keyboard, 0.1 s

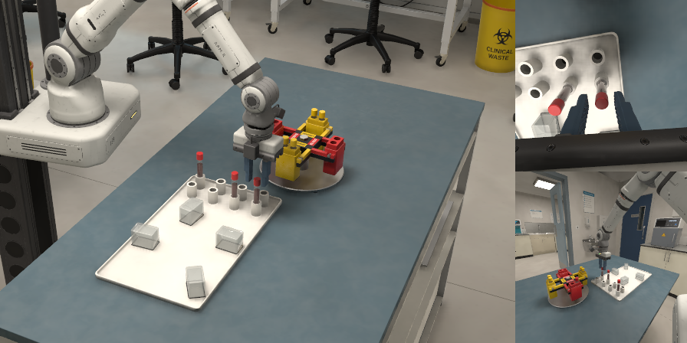R 27 986 1557, 0 100 0, 88 0 -47, 33. Base. Camera 1093, 2 53 85, 100 -3 0

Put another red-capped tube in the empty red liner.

> f1 w1
